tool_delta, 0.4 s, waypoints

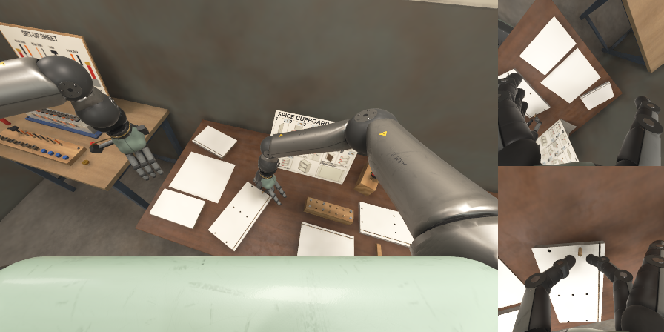R 71 789 373, -1 100 0, 81 1 -58, 16, tips 0 -18 145, 23 101 131, 0 16 146, -23 100 132. L -352 499 373, -8 97 23, -44 -24 86, 126, tips 0 92 134, 23 -90 137, 0 -90 136, -23 -90 136. Base. Head 0 57. Camera 855, 0 84 54, 100 0 0

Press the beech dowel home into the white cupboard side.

R499506501500500500487t500507500i500502498m500493500r500503497 L500500500t500500500i500500500m500500500r500500500 B500500500
